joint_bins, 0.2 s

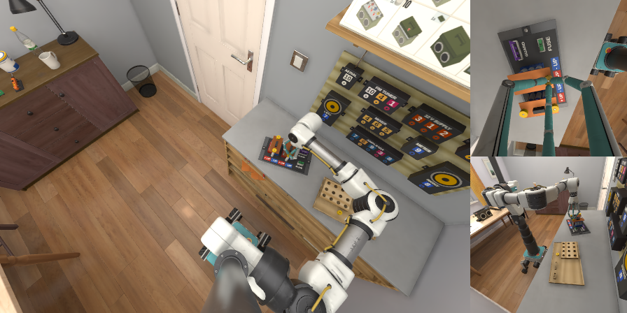R joints 89 13 -91 93 87 -88 -78, 572 71 107, 0 0 -100, -92 38 0, 9, tips 0 -11 199, 9 6 199, -9 6 199. Torso joints 364. Base. Camera 50 33 1046, 31 26 -92, 63 -77 0

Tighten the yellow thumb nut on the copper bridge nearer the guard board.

130 128 127 128 129 129 37 13 128 128 128 128 128 128 128 128 128 128 128 128 128
